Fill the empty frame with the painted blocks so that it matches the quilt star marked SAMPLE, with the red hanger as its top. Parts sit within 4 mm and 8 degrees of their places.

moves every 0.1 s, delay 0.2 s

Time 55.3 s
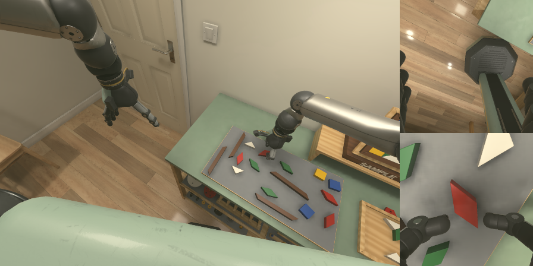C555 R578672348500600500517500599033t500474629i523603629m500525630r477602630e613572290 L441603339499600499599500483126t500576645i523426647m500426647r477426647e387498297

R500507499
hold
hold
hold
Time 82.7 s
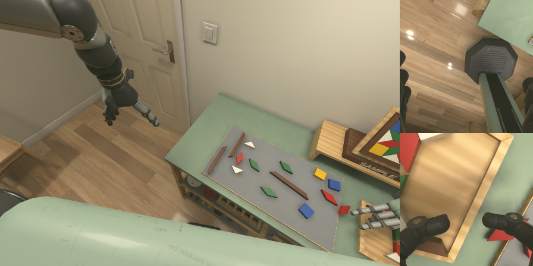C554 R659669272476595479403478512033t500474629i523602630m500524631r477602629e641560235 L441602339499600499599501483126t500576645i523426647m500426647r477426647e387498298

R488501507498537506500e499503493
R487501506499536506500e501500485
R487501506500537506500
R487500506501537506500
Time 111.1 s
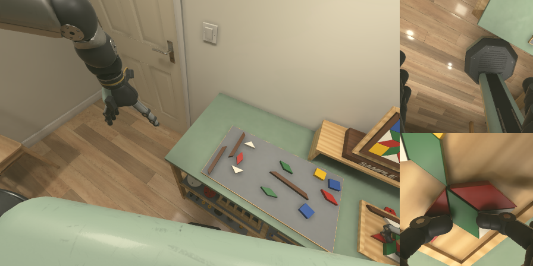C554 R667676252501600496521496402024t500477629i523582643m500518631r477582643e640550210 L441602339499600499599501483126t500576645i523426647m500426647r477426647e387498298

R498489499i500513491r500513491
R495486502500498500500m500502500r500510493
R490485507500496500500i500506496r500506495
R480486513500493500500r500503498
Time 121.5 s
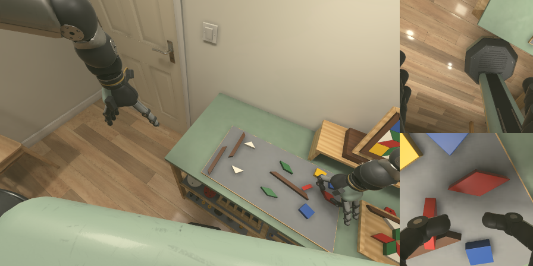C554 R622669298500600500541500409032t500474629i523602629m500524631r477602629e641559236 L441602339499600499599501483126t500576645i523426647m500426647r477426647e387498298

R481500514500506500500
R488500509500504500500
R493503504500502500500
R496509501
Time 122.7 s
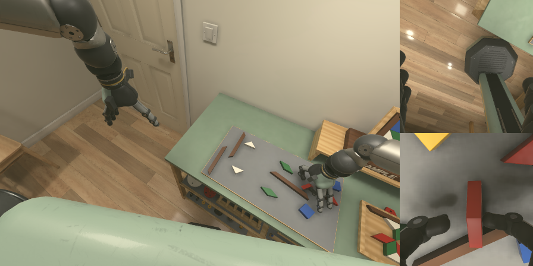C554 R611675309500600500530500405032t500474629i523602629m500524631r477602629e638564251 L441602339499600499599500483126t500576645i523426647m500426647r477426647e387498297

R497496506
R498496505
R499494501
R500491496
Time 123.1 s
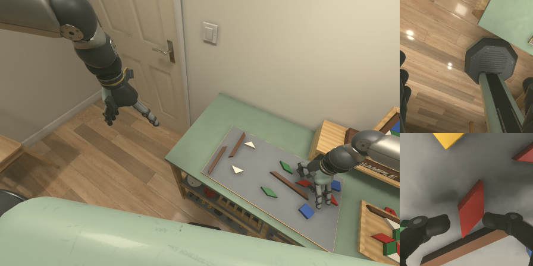C554 R610673312500600500530500405032t500474629i523602629m500524631r477602629e637565253 L441602339499600499599500483126t500576645i523426647m500426647r477426647e387498297

R500491495
R500495496
hold
hold
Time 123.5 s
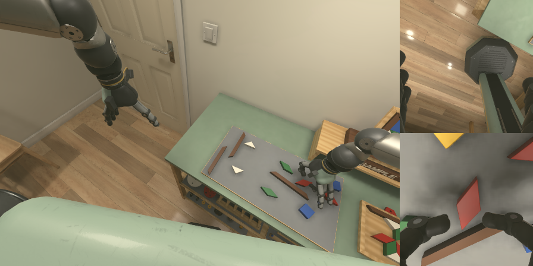C554 R611670311500600500530500405032t500474629i523602629m500524631r477602629e638563252 L441602339499600499599500483126t500576645i523426647m500426647r477426647e387498297

hold
hold
hold
R499498499
hold
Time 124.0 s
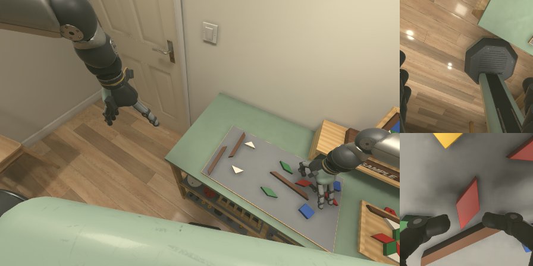C554 R611671311500600500530500405032t500474629i523602629m500524631r477602629e638563252 L441602339499600499599500483126t500576645i523426647m500426647r477426647e387498297

R499499500
hold
hold
R500502497500497500500
R502506495500494500500
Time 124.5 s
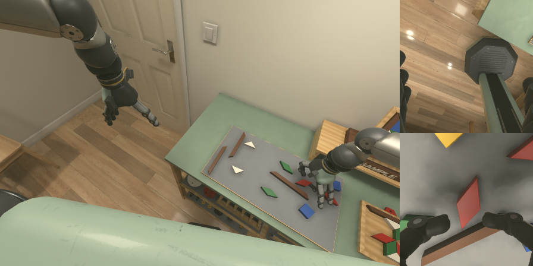C554 R610670311500600500530500405032t500474629i523602629m500524631r477602629e638563252 L441602339499600499599500483126t500576645i523426647m500426647r477426647e387498297

R502510496
R500512498
R499511499
R499507500
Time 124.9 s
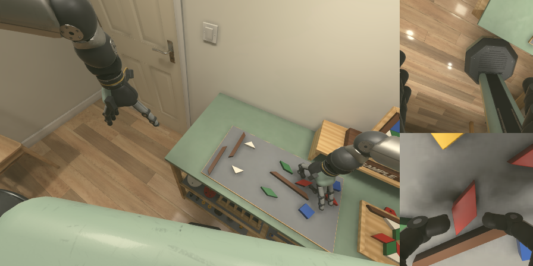C554 R611674310500600500535500406032t500474629i523602629m500524631r477602629e638564252 L441602339499600499599500483126t500576645i523426647m500426647r477426647e387498298

R499503499
hold
hold
hold
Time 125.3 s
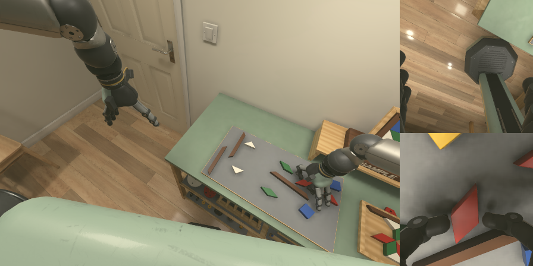C554 R611677310500600500535500406032t500474629i523602629m500524631r477602629e637566253 L441602339499600499599500483126t500576645i523426647m500426647r477426647e387498297

Rt500503500m500498500
Rt500507500m500495500
Rt500506500m500495500
Rm500495500
Rt500498499m500499499
Rt500500498i500498502m500495497r500499501
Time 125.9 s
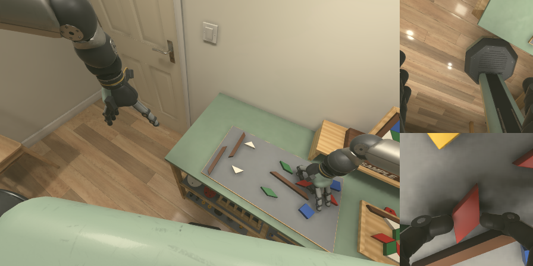C554 R611677310500600500535500406025t500478629i523602629m500521631r477602629e637566253 L441602339499600499599500483126t500576645i523426647m500426647r477426647e387498297

R500499499t500501498i500494505m500494497r500496503
R500495499t500503499r500495505
R500490500i500494505m500496499r500494505
R499487500i500494505r500494505
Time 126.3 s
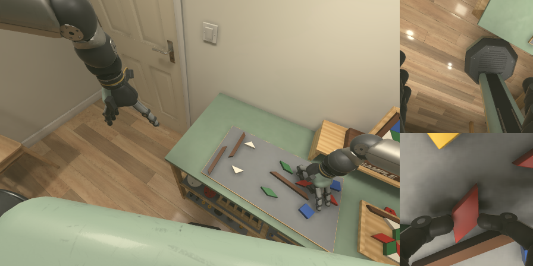C554 R611677310500600500535500406023t500478628i523600631m500518630r477601630e637566253 L441602339499600499599500483126t500576645i523426647m500426647r477426647e387498297

R500485499t500504499i500493505r500494505
R503485496i500493505m500495499r500493505
R508487492
R518492485499501500500i500496502
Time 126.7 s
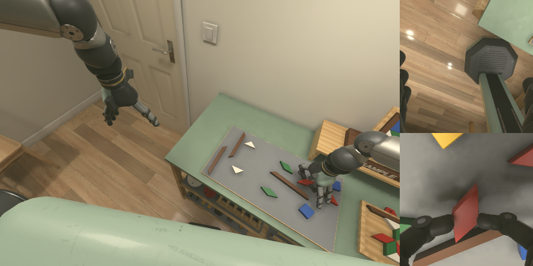C554 R611672310500600500535500406023t500478629i523593637m500519630r477595636e638564251 L441602339499600499599500483126t500576645i523426647m500426647r477426647e387498297

R526495479499502500500i500498501r500496502
R535498473500502500500i500498501r500496502
R541500468500502500500i500497502r500496502
R543501467500502499500m500495497r500496502
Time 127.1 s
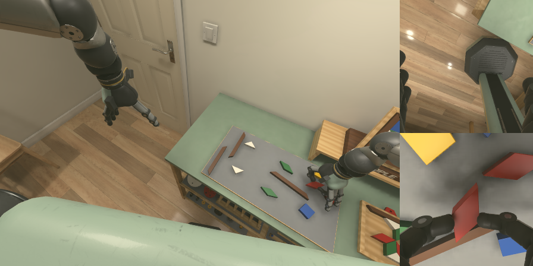C554 R618668304500600499534499406022t500478629i523587641m500519631r477588640e640561244 L441602339499600499599500483126t500576645i523426647m500426647r477426647e387498297

R543500467500502499500
R542500468501502500500
R543501467500503500500
R543501466500503499500
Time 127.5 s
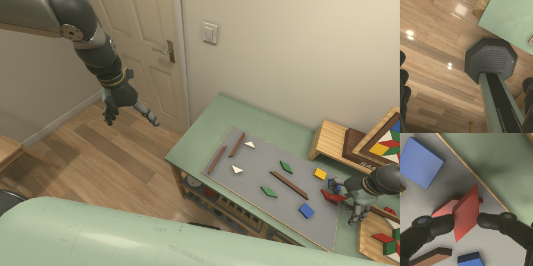C554 R634669293500600499531499405022t500478629i523585642m500519631r477584642e642557230 L441602339499600499599500483126t500576645i523426647m500426647r477426647e387498298

R543501466500502499500
R543500467500502500500
R542500467500502500500
R541500468500502499500
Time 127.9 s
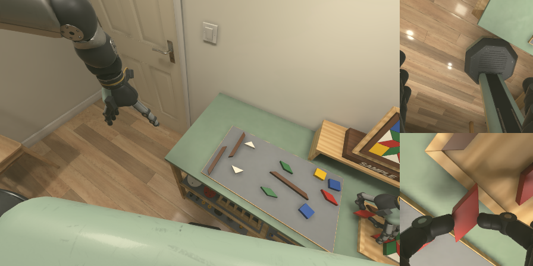C554 R655669277500600500527500404022t500478629i523584643m500519631r477583643e641553219 L441602339499600499599500483126t500576645i523426647m500426647r477426647e387498298

R542500467500502499500
R536500472500502500500
R530500476500503500500
R520500484
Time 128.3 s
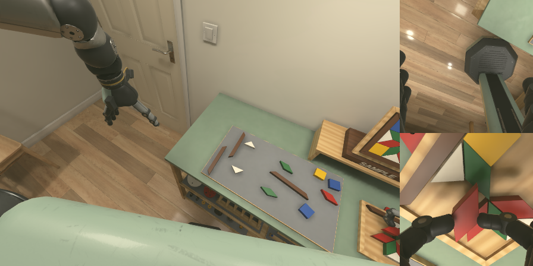C554 R674670263500600500524500403022t500478629i523584643m500519631r477583643e641551215 L441602339499600499599501483126t500576645i523426647m500426647r477426647e387498298

R512499490
R504499495500500499500
hold
hold
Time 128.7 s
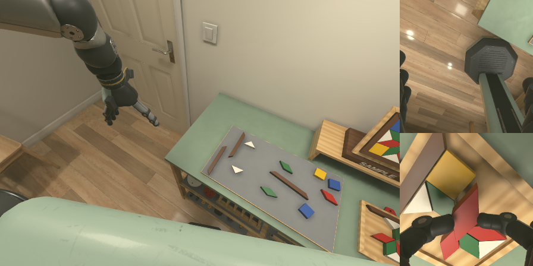C554 R684671256500600500522500402022t500478629i523584643m500519631r477583643e641551215 L441602339499600499599501483126t500576645i523426647m500426647r477426647e387498298

hold
hold
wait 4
R499502500498500500500
R498506501496499501500
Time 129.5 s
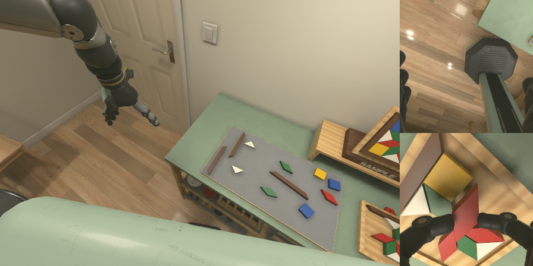C554 R684671255500600500522500402022t500478629i523584643m500519631r477583643e641551215 L441602339499600499599501483126t500576645i523426647m500426647r477426647e387498298

R498508501
R499508500
R499506499
R499503499
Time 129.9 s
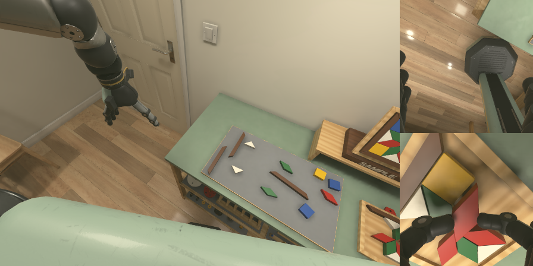C554 R684673256499600496523496403022t500478629i523584643m500519631r477583643e641554219 L441602339499600499599501483126t500576645i523426647m500426647r477426647e387498298

R498501499
R498500500
R498500501
hold
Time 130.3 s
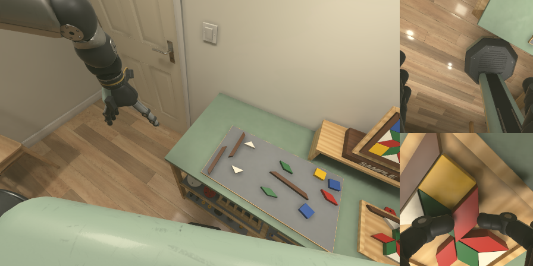C554 R684675256499600496523496403022t500478629i523584643m500519631r477583643e641555220 L441602339499600499599501483126t500576645i523426647m500426647r477426647e387498298

hold
hold
R499499499t500503498m500496499
R500500498t500501500m500499500
Rt500499500m500501500
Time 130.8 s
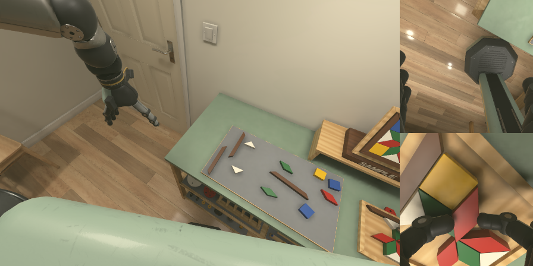C554 R684676256499600496523496403022t500478629i523584643m500519631r477583643e641555220 L441602339499600499599501483126t500576645i523426647m500426647r477426647e387498298

hold
Rt500498500m500501500
R499498500t500496500i500508495m500504500r500509495
R499494500t500496500i500511492m500505500r500513492
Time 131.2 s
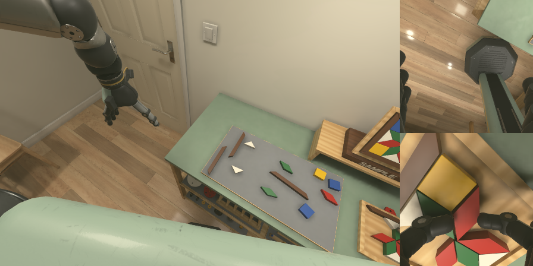C554 R684676256499600496523496403023t500478629i523584643m500519631r477583643e641555220 L441602339499600499599501483126t500576645i523426647m500426647r477426647e387498298

R498489500i500514490r500514490
R495485502500498499500i500511491r500511492
R490484506500495499500i500508494r500508494
R482486513500489500500i500505496r500505496
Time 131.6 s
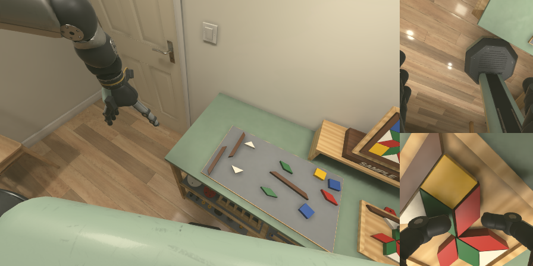C554 R684674256499600496523496403031t500475629i523594636m500523631r477594636e641554219 L441602339499600499599501483126t500576645i523426647m500426647r477426647e387498298

R474489520500484500500
R466491527501482500500
R460494532501481501500r500502498
R459497533500481501500
